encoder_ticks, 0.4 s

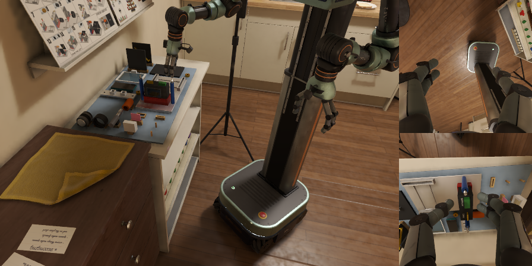R joints -12 32 110 26 -89 -31, 380 -380 196, 10 -6 -99, 75 66 4, 43, tips 0 -31 146, 12 30 147, -12 29 147. L joints -28 8 139 7 -110 96, 252 252 254, 0 0 -100, 0 -100 0, 100, tips 0 60 146, 12 -58 147, -12 -58 147. Torso joints 932. Base. Camera 997 613 789, -48 -61 -63, -79 61 2
1908,2408,3298,2346,1030,1695,43,0,-31,146,12,30,147,-12,29,147,1728,2138,3626,2133,793,3144,100,0,60,146,12,-58,147,-12,-58,147,932,0,0,2048

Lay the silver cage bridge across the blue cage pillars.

1940,2391,3258,2336,1031,1671,51,0,-35,146,12,33,147,-12,34,147,1726,2139,3627,2133,794,3145,100,0,59,145,12,-58,147,-12,-58,147,932,0,0,2048
